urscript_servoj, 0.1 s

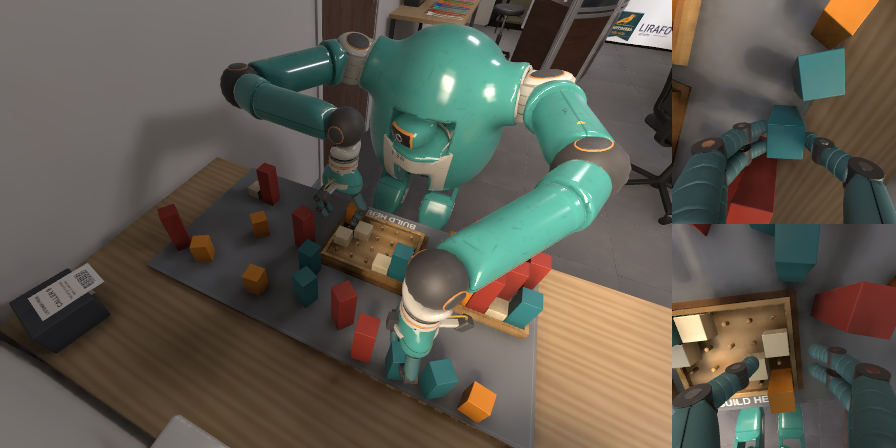R joints 104 54 -68 116 -89 93 -5, 428 -83 874, -1 -1 -100, 0 -100 1, 54, tips 0 -36 145, 12 35 147, -12 35 147. L joints 117 43 -94 54 -73 81 59, 657 163 858, -1 0 -100, 90 43 0, 36, tips 0 28 146, 12 -24 147, -12 -25 147. Torso joints 396. Base. Camera 900 151 1406, -61 -31 -73, -48 88 2
servoj([1.8209, 0.9346, -1.1953, 2.0201, -1.5474, 1.6187, -0.0787]) # right
rq_move(147) # right
set_thumb([0.000, -0.036, 0.145]) # right
set_index([0.012, 0.035, 0.147]) # right
set_middle([-0.012, 0.035, 0.147]) # right
servoj([2.0424, 0.7501, -1.6468, 0.9362, -1.2737, 1.4081, 1.0333]) # left
rq_move(183) # left
set_thumb([0.000, 0.028, 0.146]) # left
set_index([0.012, -0.024, 0.147]) # left
set_middle([-0.012, -0.025, 0.147]) # left
set_torso([0.396])
set_base([0.000, 0.000, 0.0000])

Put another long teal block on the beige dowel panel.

servoj([1.8510, 1.0361, -1.1505, 2.0632, -1.4604, 1.6499, 0.0201]) # right
rq_move(144) # right
set_thumb([0.000, -0.037, 0.145]) # right
servoj([2.0459, 0.7523, -1.6465, 0.9391, -1.2738, 1.4099, 1.0348]) # left
rq_move(217) # left
set_thumb([0.000, 0.013, 0.141]) # left
set_index([0.012, -0.016, 0.144]) # left
set_middle([-0.012, -0.017, 0.144]) # left
set_base([0.000, 0.000, -0.0002])
